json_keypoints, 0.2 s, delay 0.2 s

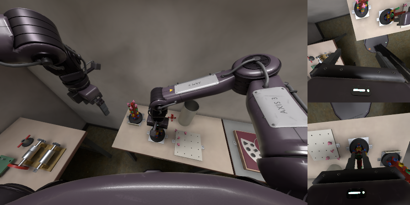R 392 -26 168, 1 0 -100, 22 98 0, 21. L 394 242 404, 0 0 -100, -50 -87 0, 110. Base. Camera 132 0 758, 62 -1 -78, -2 -100 0
{"right": {"points": [391.9, -25.9, 288.2, 388.0, -45.9, 168.2, 397.0, -5.7, 168.3]}, "left": {"points": [394.0, 241.5, 524.1, 361.3, 185.5, 404.0, 426.3, 298.1, 404.2]}, "base": [0.0, 0.0, 0.000]}

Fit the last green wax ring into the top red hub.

{"right": {"points": [393.8, -26.3, 275.0, 389.8, -45.1, 154.8, 398.8, -5.3, 155.2]}, "left": {"points": [394.0, 241.1, 524.1, 361.4, 185.4, 403.9, 426.3, 298.0, 404.4]}, "base": [0.1, 0.0, 0.000]}
